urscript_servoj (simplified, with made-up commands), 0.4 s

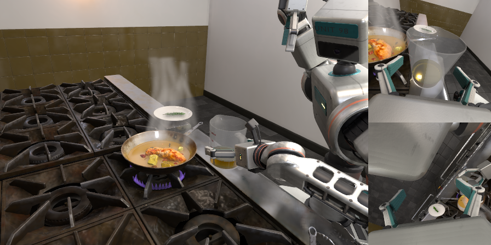R joints 159 -2 -77 69 -100 149 -152, 339 54 327, 0 0 -100, 0 100 0, 144. L joints -45 74 63 136 -67 40 -50, 494 299 39, 56 -75 -35, -80 -59 0, 144. Torso joints 174. Camera 459 1070 465, 21 -89 -41, -97 -24 3
right: servoj([2.7668, -0.0354, -1.3387, 1.1998, -1.7494, 2.6009, -2.6593])
right: rq_move(0)
left: servoj([-0.7831, 1.2954, 1.0996, 2.3743, -1.1717, 0.7046, -0.8763])
left: rq_move(0)
set_torso([0.174])

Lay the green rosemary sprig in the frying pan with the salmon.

right: servoj([2.7689, -0.0354, -1.3386, 1.1993, -1.7494, 2.6018, -2.6602])
left: servoj([-0.7555, 1.3698, 1.3966, 2.3297, -1.2577, 1.0177, -0.6994])
